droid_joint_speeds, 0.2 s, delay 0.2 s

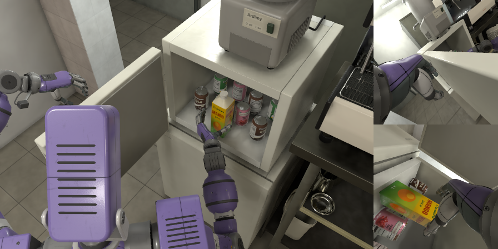R joints 29 25 6 103 15 -24 -78, 606 -390 155, 75 -66 -8, 66 75 -1, 96, tips 15 -13 123, 21 106 124, 4 106 125, -13 107 122. L joints 118 42 -70 77 116 -64 -31, 592 95 388, 14 -31 -94, -38 86 -34, 44, tips 15 -17 124, 21 -77 126, 4 -76 126, -12 -76 122. Torso joints 453. Camera -210 -175 1155, 63 -7 -77, -15 -99 -3

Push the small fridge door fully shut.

[-0.76, 0.19, 0.48, 0.51, 0.24, -0.17, 0.24, 0.00, 0.000, 0.000, 0.000, 0.000, 0.000, 0.000, 0.000, 0.000, 0.000, 0.000, 0.000, 0.000, 0.04, 0.08, -0.08, 0.59, -0.27, 0.28, 0.61, 0.54, 0.000, 0.000, 0.000, 0.000, 0.000, 0.000, 0.000, 0.000, 0.000, 0.000, 0.000, 0.000, 0.000]
